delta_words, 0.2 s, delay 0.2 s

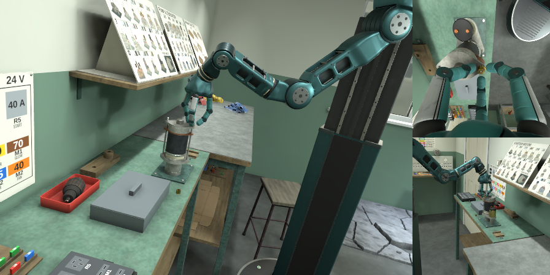R -1 243 914, -2 100 0, 76 2 -65, 23, tips 0 -20 152, 17 10 152, -17 10 152. Base. Camera 462, 6 31 95, 98 -18 0

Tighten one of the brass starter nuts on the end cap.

R left 1 down 5 away 1 tipaway 1 ccw 30 tipleft 1 open 1t500500500i501500500m500500500 B500500500
